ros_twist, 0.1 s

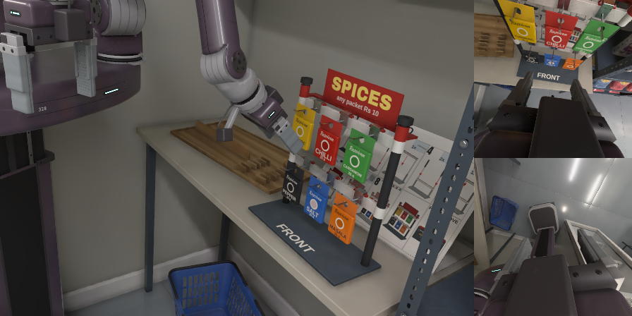R 299 -187 418, 0 1 -100, 0 -100 -1, 94. L 490 207 287, 35 62 -70, 86 -50 -1, 77. Base. Camera 767 -573 601, -40 82 -41, 88 47 10

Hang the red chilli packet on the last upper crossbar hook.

right_twist: {linear: {x: 0.000, y: 0.000, z: 0.000}, angular: {x: 0.00, y: 0.00, z: 0.00}}
right_gripper: {position: 0.094}
left_twist: {linear: {x: -0.003, y: -0.020, z: 0.001}, angular: {x: 0.00, y: 0.00, z: 0.00}}
left_gripper: {position: 0.077}
cmd_vel: {linear: {x: 0.000, y: 0.000}, angular: {z: 0.00}}
